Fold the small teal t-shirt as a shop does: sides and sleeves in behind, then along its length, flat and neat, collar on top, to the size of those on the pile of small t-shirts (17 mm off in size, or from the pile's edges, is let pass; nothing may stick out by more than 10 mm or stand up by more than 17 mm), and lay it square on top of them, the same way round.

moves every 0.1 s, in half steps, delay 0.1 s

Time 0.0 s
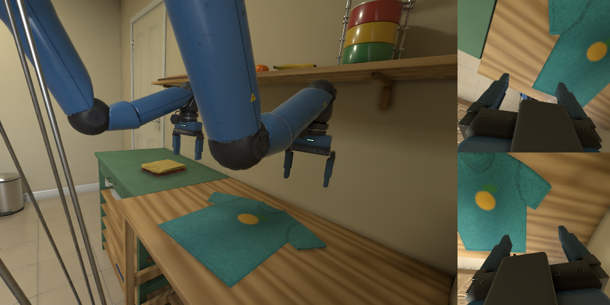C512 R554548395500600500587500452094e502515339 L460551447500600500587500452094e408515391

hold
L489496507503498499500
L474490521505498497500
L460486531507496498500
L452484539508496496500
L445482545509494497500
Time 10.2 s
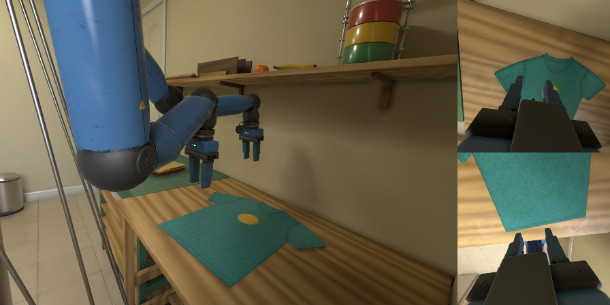C512 R476559400501600500572499431044e460522325 L525555473508600505571498429043e450497432

R429502506 L521520494491494514500
R433502505499498502500 L516516495492496510500
R459500503 L508508496496498505500
L503502499
R498498499502500501500 L500500500500500500500
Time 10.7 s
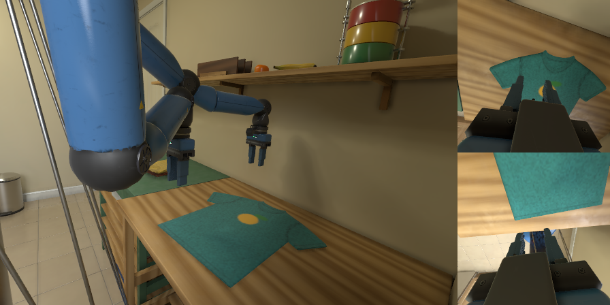C512 R463559402500600499573499432040e459522325 L529559473500600500573500432040e459487436

R501500498
hold
hold
R500506500e499506502 L498506499e500508500
R500518500e499518502 L498518499e500518500
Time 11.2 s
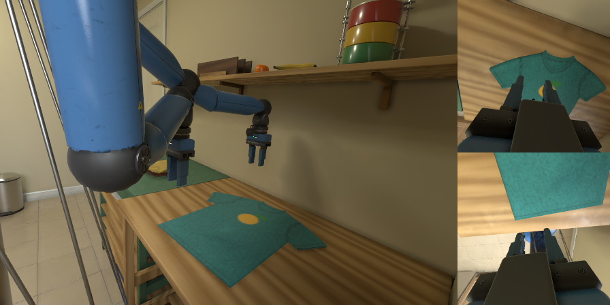C512 R463560401500600500573500432040e458522324 L529559473500600500573500432040e459487436

R500530500e499532502 L500532500e500532500
R500540500e499540502 L502542501e502538501
R500548500e500542500 L500550500e502538501
R500548500e501540498 L500548500e502536501
R500542500e500540500 L501540498e502538501
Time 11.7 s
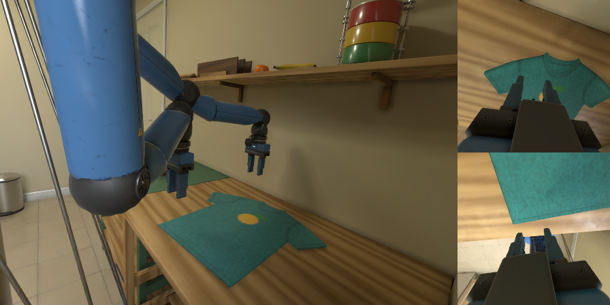C512 R463571401500600500573500432040e458533324 L529572473500600500573500432040e459497436

R500538500e499540502 L501536498e500540500
R500538500e499540502 L498538499e500540500
R500536500e499540502 L498538499e500540500
R500538500e500540500 L500538500e500540500
R500538500e500540500 L500538500e500540500
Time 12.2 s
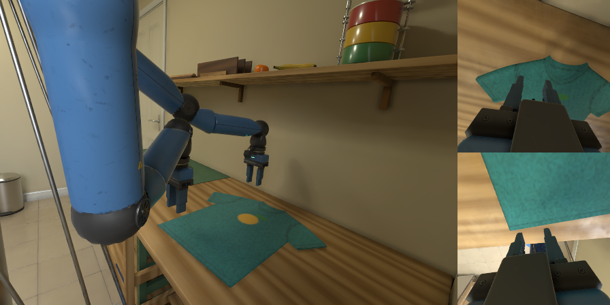C512 R463582402500600500573500432040e458544324 L529582472500600500573500432040e459508436

R498540499e500540500 L500540500e502538501
R498538499e500540500 L500538500e500538500
R501540498e500540500 L500538500e500540500
R500538500e499540502 L500536500e500540500
R500536500e499540502 L500536500e500540500
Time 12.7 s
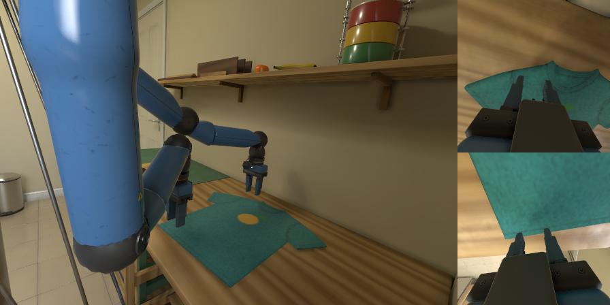C512 R463593401500600500573500432040e458555324 L529593472500600500573500432040e459519436

R500528500e501540504 L500530500e498542499
R500518500e501530504 L498518499e498534499
Le500516500
hold
hold
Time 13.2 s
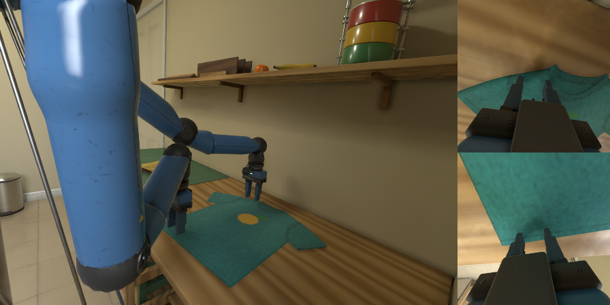C512 R463597402500600500573500432040e459561325 L529598473500600500573500432040e459525436

hold
hold
R500504500 L501506498
R500510500 L499510497
R500512500 L499512497
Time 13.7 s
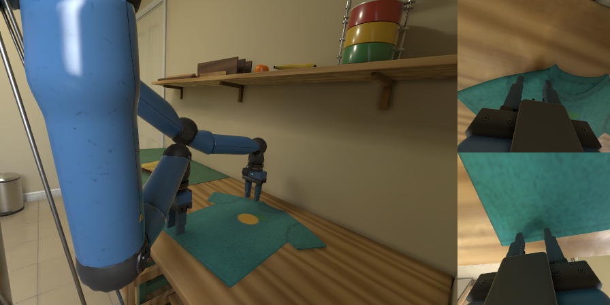C512 R463599402500600500573500432040e459561324 L529599472500600500573500432040e459525436

R502512501 L497512497
R502512501498498499500 L497510497
R500510500 L499510497
R500506500500500500500
hold
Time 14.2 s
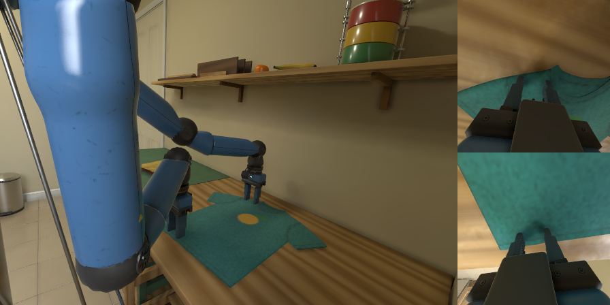C512 R463601402500600500574499432040e459561324 L528601472500600500573500432040e459525436

hold
L500504500
R500504500500500500495 L500504500499500502495
hold
R500506500500500500495 L500504500500500500500
hold
